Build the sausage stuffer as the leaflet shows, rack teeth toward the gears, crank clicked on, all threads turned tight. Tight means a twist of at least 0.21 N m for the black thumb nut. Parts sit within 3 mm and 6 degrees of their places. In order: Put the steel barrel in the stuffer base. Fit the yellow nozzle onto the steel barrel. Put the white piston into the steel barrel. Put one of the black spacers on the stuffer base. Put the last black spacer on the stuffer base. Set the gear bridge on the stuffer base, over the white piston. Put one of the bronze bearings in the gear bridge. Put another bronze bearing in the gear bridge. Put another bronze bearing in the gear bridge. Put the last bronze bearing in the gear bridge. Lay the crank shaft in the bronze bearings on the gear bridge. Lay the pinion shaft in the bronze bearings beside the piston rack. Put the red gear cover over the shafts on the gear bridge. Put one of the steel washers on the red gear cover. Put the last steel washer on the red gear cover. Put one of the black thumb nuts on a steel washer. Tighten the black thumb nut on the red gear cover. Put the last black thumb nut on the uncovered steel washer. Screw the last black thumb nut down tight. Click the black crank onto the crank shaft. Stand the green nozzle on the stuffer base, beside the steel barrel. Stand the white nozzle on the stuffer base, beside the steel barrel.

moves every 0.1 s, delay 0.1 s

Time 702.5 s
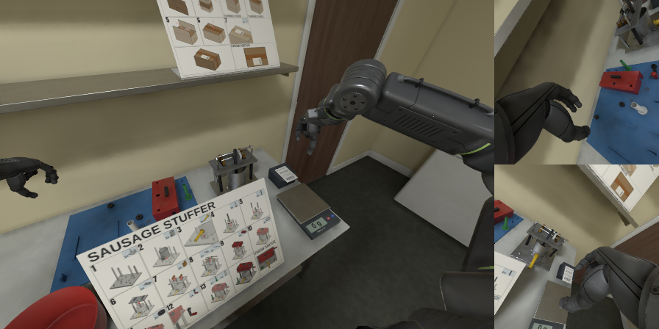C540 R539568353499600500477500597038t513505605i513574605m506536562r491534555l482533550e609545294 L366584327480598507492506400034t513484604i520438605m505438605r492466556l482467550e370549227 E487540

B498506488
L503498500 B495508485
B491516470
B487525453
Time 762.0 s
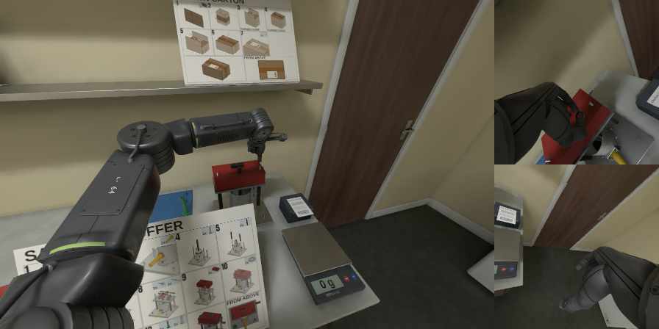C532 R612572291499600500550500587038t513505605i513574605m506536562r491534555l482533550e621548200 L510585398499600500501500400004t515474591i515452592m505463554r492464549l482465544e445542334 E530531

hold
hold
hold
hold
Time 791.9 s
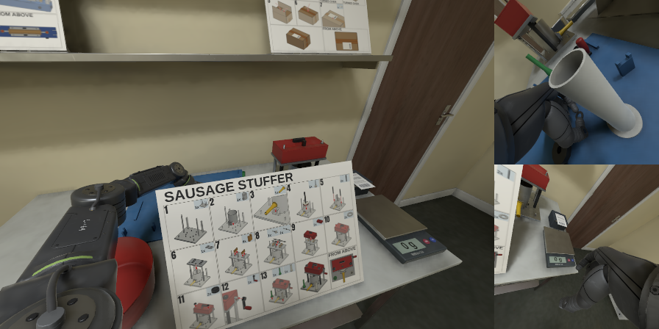C531 R612571291499600501550500587038t513505605i513574605m506536562r491534555l482533550e622548200 L449641397500600500405500469005t515475590i515451591m505463556r492467551l483467546e413574323 E530531

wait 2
L500496499
L500493498
L500490499m500499499r499499499l500499500
L499488498
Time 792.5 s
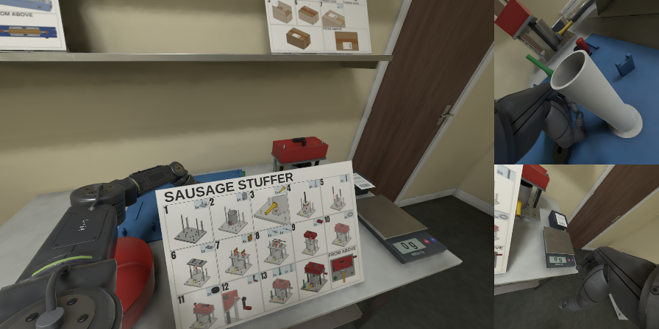C532 R612571291499600500550500587038t513505605i513574605m506536562r491534555l482533550e622548200 L449640396500600500405500469005t515475591i515451592m506463555r492467550l482467545e413574323 E530531

L500486498
L500486499
L500489499r500499499l500499499
hold
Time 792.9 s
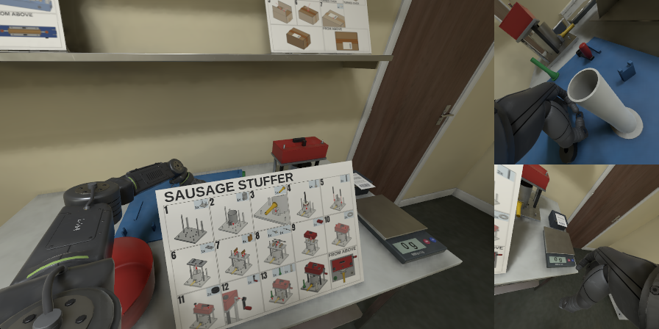C531 R612571291499600500550500587038t513505605i513574605m506536562r491534555l482533550e622548200 L449636396500600500405500469005t515475591i515451592m505462554r491466549l482466545e411572322 E530531

hold
hold
L500499499
hold
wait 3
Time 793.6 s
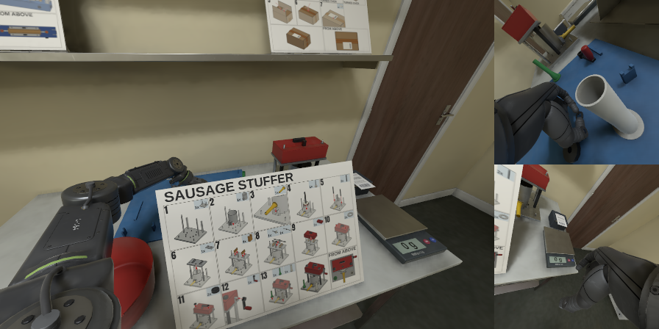C532 R612571291499600500550500587038t513505605i513574605m506536562r491534555l482533550e622548200 L449635396500600500405500469005t515475591i515451592m505462554r491465548l482465544e411572322 E530531

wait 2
L509489497500496500500
L520479495500492500500
L532465493501486500500
L541456491501483500500
L547450490501480499500
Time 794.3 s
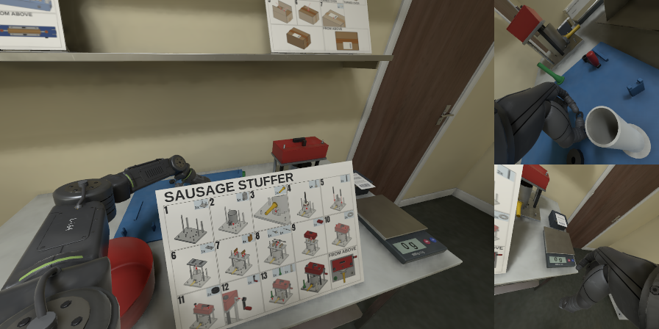C532 R612571291499600500550500587038t513505605i513574605m506536562r491534555l482533550e622548200 L454630395500600500407500462005t515475591i515451592m505462554r491465548l482465544e409569320 E530531

L549448489500480499500
L550448489500479499500
L549449489500479499500
L544454491500481499500e511485510
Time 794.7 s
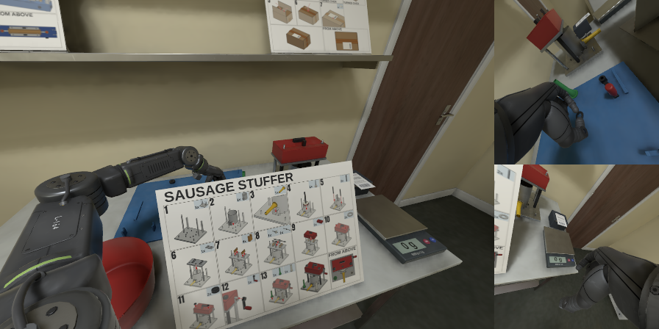C531 R612571291499600500550500587038t513505605i513574605m506536562r491534555l482533550e622548200 L469614393499600500418500443005t515475591i515451592m505462554r491465548l482465544e407564320 E530531

L536462492500484499500e514487510
L523474495t499496498i501505497r500499500e510491507
Le506496504
L503494498500498500500
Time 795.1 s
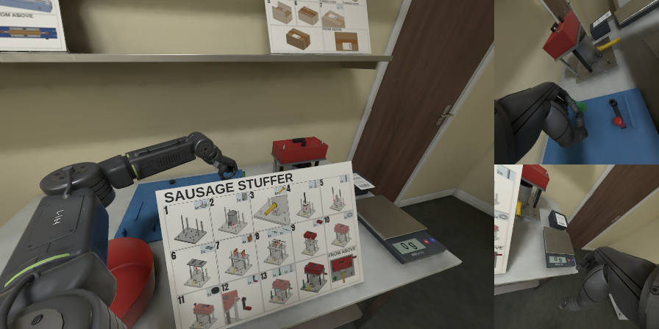C531 R612571291499600500550500587038t513505605i513574605m506536562r491534555l482533550e621548200 L481602390500600500430500429005t515475591i515451592m505462554r491465548l482465544e410560322 E530531

hold
hold
hold
R500498499 L500498499
R500493499e500494501 L500494499e501493501
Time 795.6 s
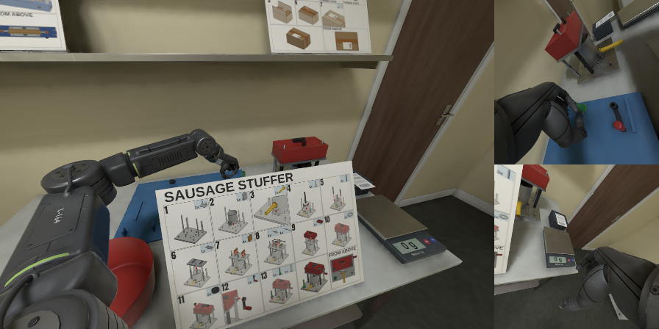C531 R612571291499600500550500587038t513505605i513574605m506536562r491534555l482533550e622548200 L482600390500600500431500427005t514474591i515451592m505462554r492464548l482465544e410559323 E530531

R500486499e500486501 L500486499e501486501
R499478499e500478501 L500478499e501478501
R499471498e500473502 L500471499e501474501
R499466498e500470502 L500466499e501471501
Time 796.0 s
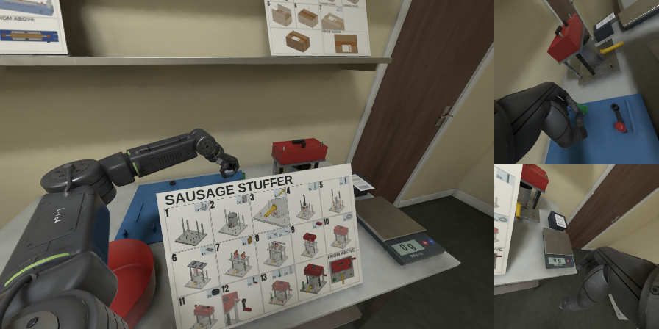C532 R612571291499600500550500587038t513505605i513574605m506536562r491534555l482533550e621548200 L482600390500600500431500427005t514474591i515451592m505462554r492464548l482465544e410559323 E530531

R500465499e500469502 L500465499e501469501
R500468499e500470502 L500467499e501470501
R500470499e500471501 L499470499e501471501
R500472499e500472501 L500471499e501472501
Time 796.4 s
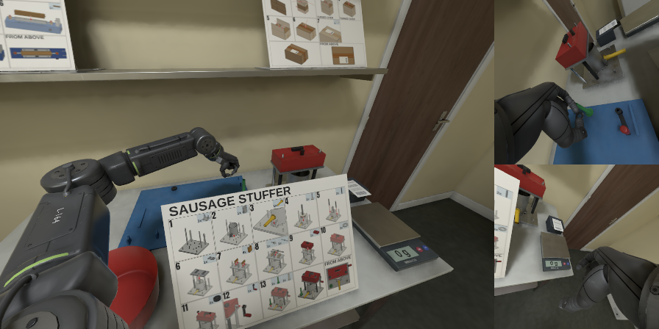C531 R612569291499600501550500587038t513505605i513574605m506536562r491534555l482533550e621547200 L482599390500600500431500427005t514474591i515451592m505462554r492464548l482465544e411559323 E530531

R500472499e500472501 L499472499e501472501
R499472499e500472501 L500472499e501473501
R499473499e500473501 L500472499e501473501
R499474499e500474501 L500474499t501496499e501474501
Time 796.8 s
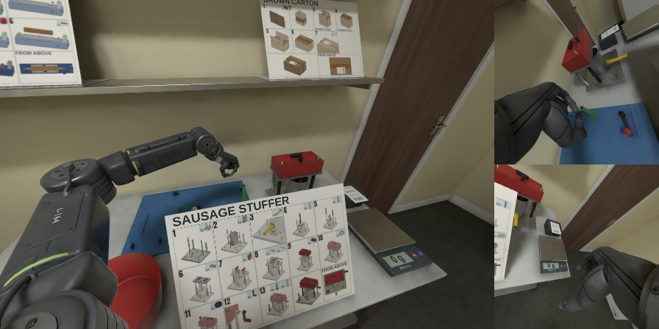C531 R612569291499600500550500587038t513505605i513574605m506536562r491534555l482533550e621547200 L482598390500600500431500428005t514474591i515451592m505462554r492464548l482465544e411558323 E530531

R500474499e500475501 L500474498e501475501
R500475499e500476501 L500475498e501476501
R500477498e500477501 L499476499e501477501
R499479498e500477500 L499478499e501477501
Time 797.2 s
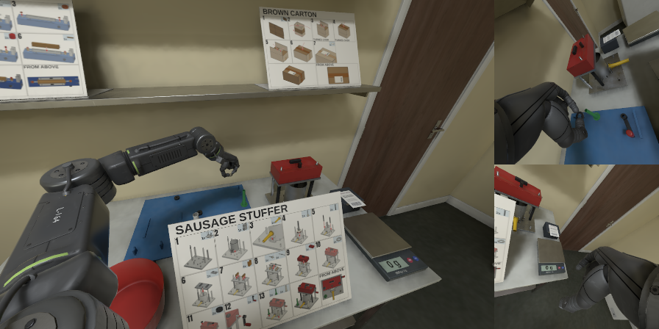C531 R612569291499600501550500587038t513505605i513574605m506536562r491534555l482533550e621547200 L482598390500600500431500427005t514475591i516452591m505462554r492464548l482465544e411558323 E530531

R499483498e501479500 L499483499e501479501
Le501485500
R500495499
L500498499
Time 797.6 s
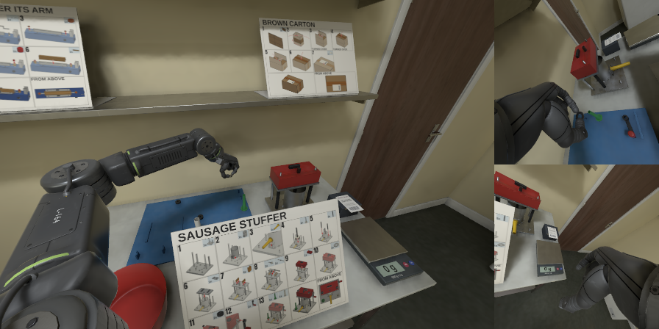C531 R612571291499600500550500587038t513505605i513574605m506536562r491534555l482533550e621548200 L482600390500600500431500427005t514475591i516452591m505462554r492464548l482465544e410559323 E530531

hold
hold
hold
B503497500
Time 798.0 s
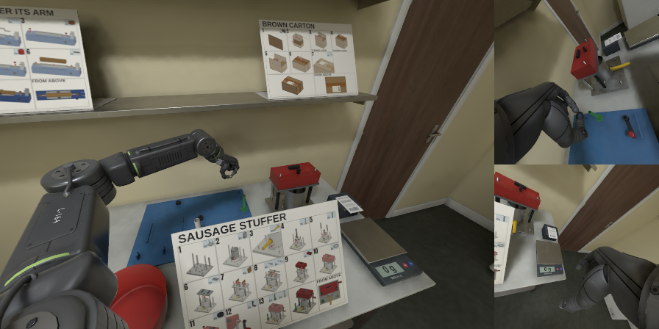C532 R612571291499600500550500587038t513505605i513574605m506536562r491534555l482533550e621548200 L482600390500600500431500427005t514475591i516452591m505462554r492464548l482465544e410559323 E530531

B512488500
B523477500
B531469500
B533466499
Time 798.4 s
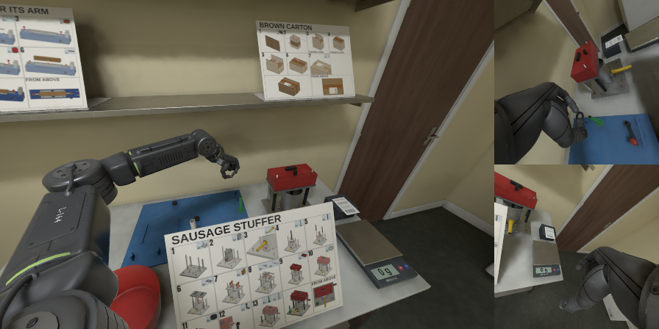C531 R613570291500600501550499587038t513505605i513574605m506536562r491534555l482533550e622548200 L484600390501600500431501428005t514475591i516452591m505462554r492464548l482465544e412559323 E530531

B530470499
B521479500
hold
Lt501494497
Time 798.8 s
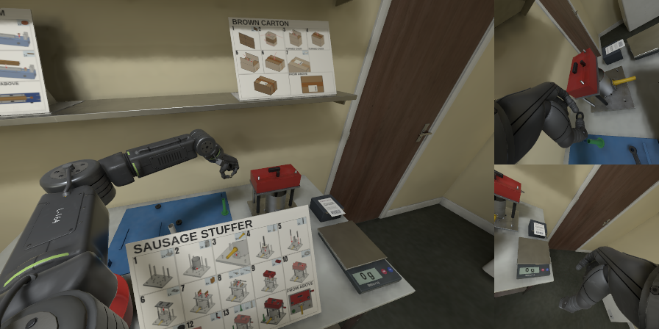C532 R611572290498600500550500587038t513505605i513574605m506536562r491534555l482533550e617548199 L481600389499600500431499427005t514475591i516452591m505462554r492464548l482465544e406559321 E530531

hold
hold
hold
hold
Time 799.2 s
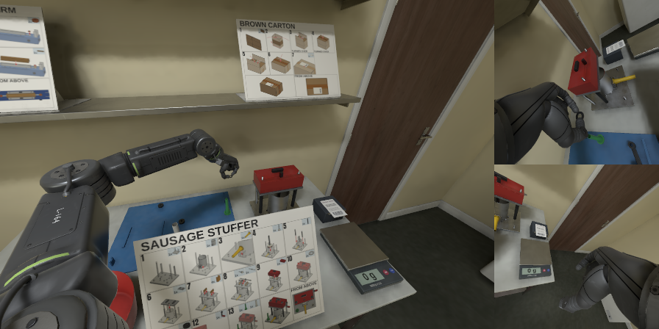C531 R612570291500600501550500587038t513505605i513574605m506536562r491534555l482533550e623548200 L483600390501600500431501428005t515475591i516452591m505462554r492464548l482465544e412559323 E530531

hold
hold
hold
hold
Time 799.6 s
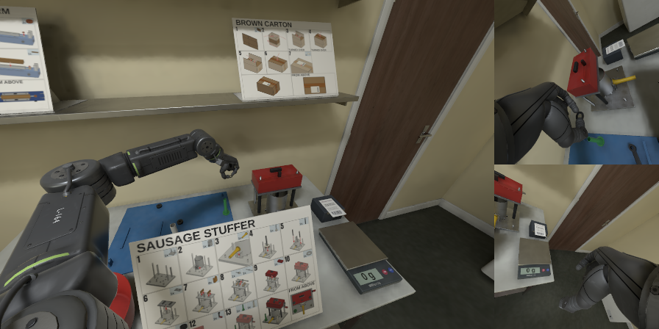C532 R612571290499600501550500587038t513505605i513574605m506536562r491534555l482533550e621548200 L482600390500600500431500427005t515475591i516452591m505462554r492464548l482465544e410559322 E530531

hold
hold
hold
L501500499
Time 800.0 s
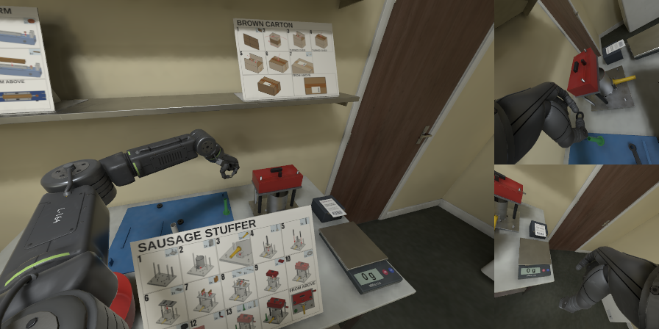C532 R612571291499600500550500587038t513505605i513574605m506536562r491534555l482533550e621548200 L482600390500600500431500428005t515475591i516452591m505462554r492464548l482465544e410559323 E530531

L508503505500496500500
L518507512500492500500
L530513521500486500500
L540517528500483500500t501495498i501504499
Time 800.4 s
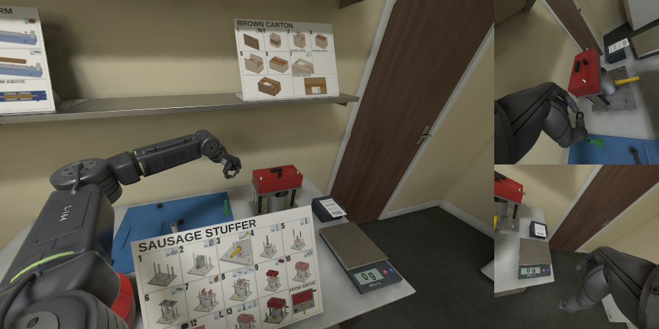C531 R612571291500600501550500587038t513505605i513574605m506536562r491534555l482533550e622548200 L486602392500600500435500424005t515475591i516452591m505462554r492464548l482465544e413559324 E530531

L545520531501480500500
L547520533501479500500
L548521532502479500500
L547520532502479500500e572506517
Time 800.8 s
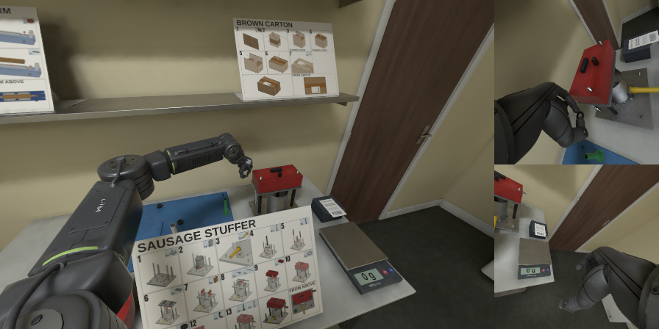C532 R612571291499600500550500587038t513505605i513574605m506536562r491534555l482533550e621548200 L499608403500600499452499412005t515475591i516451592m505462554r492464548l482465544e428561332 E530531

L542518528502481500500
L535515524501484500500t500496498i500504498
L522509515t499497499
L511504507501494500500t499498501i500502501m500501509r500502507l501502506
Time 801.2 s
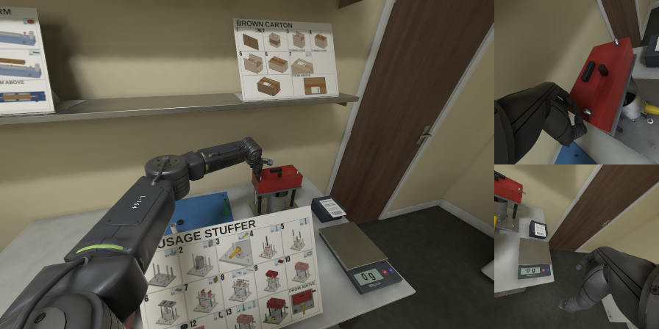C532 R612571290499600500550500587038t513505605i513574605m506536562r491534555l482533550e621548199 L512615412500600499471499404000t516469589i516457590m505462554r492464548l482465544e449563336 E530531

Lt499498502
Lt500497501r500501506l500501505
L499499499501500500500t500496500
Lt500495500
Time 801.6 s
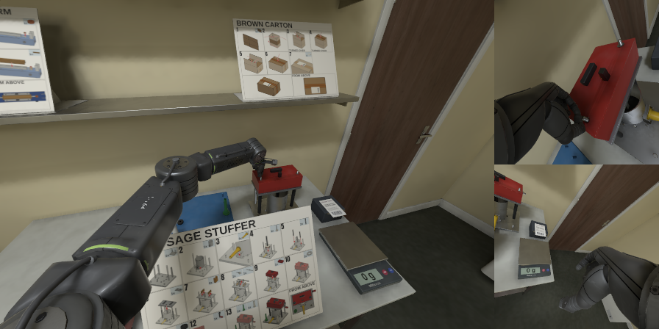C532 R612571290499600501550500587038t513505605i513574605m506536562r491534555l482533550e621548199 L514615413500600500474500403000t515467590i516457592m506463562r492466555l482467550e455564336 E530531

Lt500498499i500503499m500500499
L499497498i500503498r500500499l500500499
L496490497500501500500t500504499i499497499
L489482492500504500500t500510501i499489500r500501500l501500500
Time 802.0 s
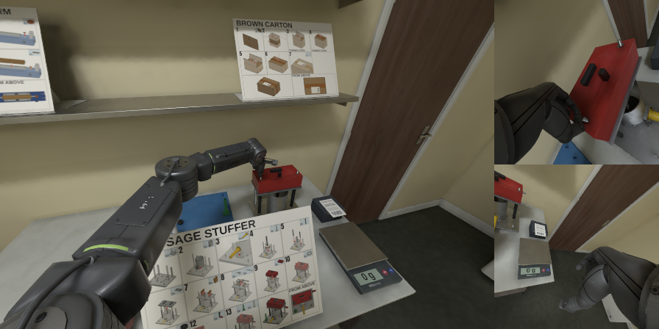C532 R612571290499600500550500587038t513505605i513574605m506536562r491534555l482533550e621548199 L514615413500600500474500404000t514467590i516457592m506463562r492466555l482467549e455564336 E530531

L475479482500510500500t500513501i498485500m500500501r500500501
L461479471500517500500l500500501
L450480464500521499500
L446480460499523499500t500502499
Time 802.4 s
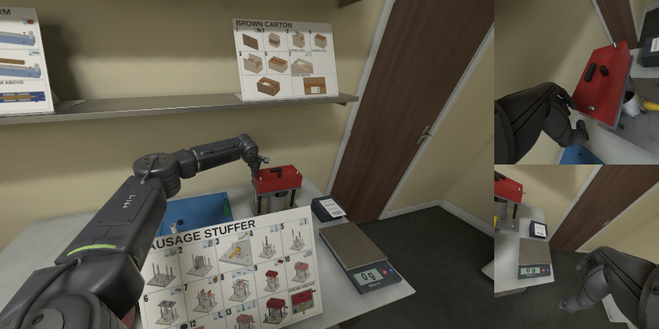C532 R611571290499600501550500587038t513505605i513574605m506536562r491534555l482533550e621548199 L506609407499600501463500407013t514479591i514443591m506463562r492466556l482467550e444561336 E530531

L445481459499524500500i500499500
L448482461499523500500e438495473
L454484465499521500500e450496474
Re500499500 L464486472499517500500e462495478
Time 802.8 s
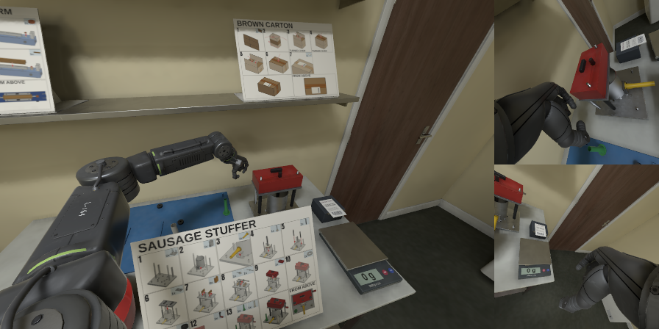C532 R612571291499600500550500587038t513505605i513574605m506536562r491534555l482533550e622548200 L490604395500600501441501420015t514480590i514441591m506463563r492466556l482467550e421561329 E530531

L477491482
hold
L495498496499502500500
hold
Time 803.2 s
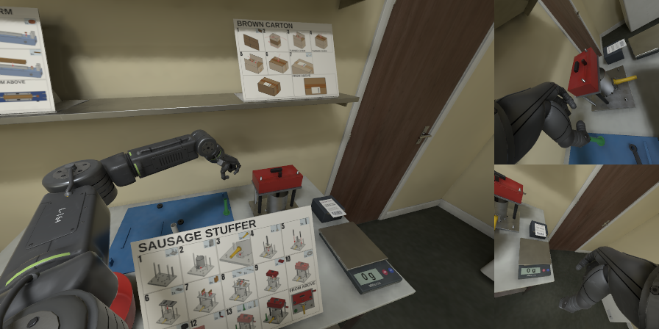C531 R612571291499600501550500587038t513505605i513574605m506536562r491534555l482533550e622548200 L482600390500600501432500427015t514480590i514441591m506463563r492466556l482467550e411559323 E530531

hold
L500499498
hold
hold
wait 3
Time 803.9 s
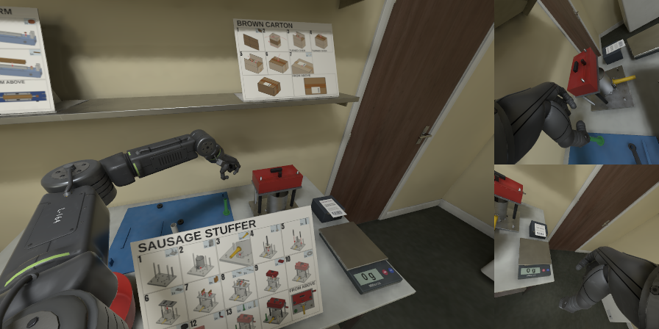C531 R612571291499600500550500587038t513505605i513574605m506536562r491534555l482533550e621548200 L482601390500600500431500427015t514480590i514441591m506463563r492466556l482467550e410559323 E530531

Rt505503501i500504500m500500502
Rt528519498i501516497m499501514r500499507l500500501
Rt545540487i505533488m497528539r499510532l500500514
Rt540557471i507536481m498572534r495548544l493521535
Rt511562462i507526483m499587507r494584520l484558529
